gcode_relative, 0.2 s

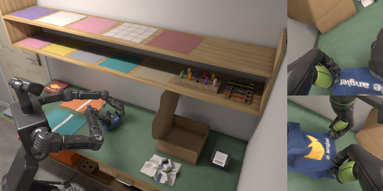R 534 44 76, 13 -2 -99, 99 -9 13, 1, tips 16 41 123, 21 58 125, 4 57 125, -13 53 122, -28 55 109. L 661 75 78, 6 -7 -100, -73 67 -9, 0, tips 16 -39 123, 21 -53 126, 4 -53 126, -13 -48 122, -28 -49 109. Base. Camera -2 -1330 1384, 44 69 -58, 85 -53 0

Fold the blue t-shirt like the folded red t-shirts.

T1 G91 G1 X-0.5 Y1.2 Z3.8 A0.0 B-0.3 C0.0 S0.0
T2 G91 G1 X0.2 Y0.7 Z4.3 A-0.3 B-0.3 C0.0 S0.0
T2 M100 (middle) 0.6 1.1 -0.7
